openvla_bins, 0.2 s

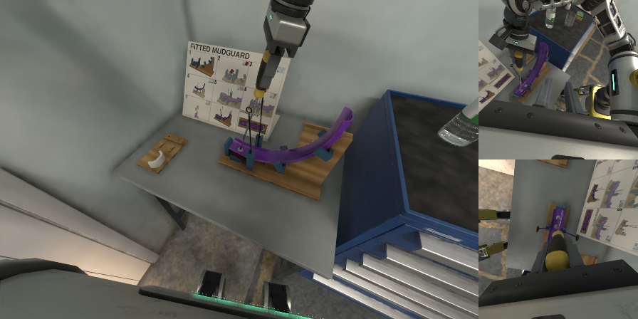R 58 -187 389, -20 54 82, -2 -83 55, 29. L -95 -188 158, 78 45 44, -5 74 -67, 25. Base. Head 9 51. Camera 1264, 0 -63 -78

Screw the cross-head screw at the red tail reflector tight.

128 128 128 128 128 128 45 128 128 128 128 128 128 59 128 128 128 128 128
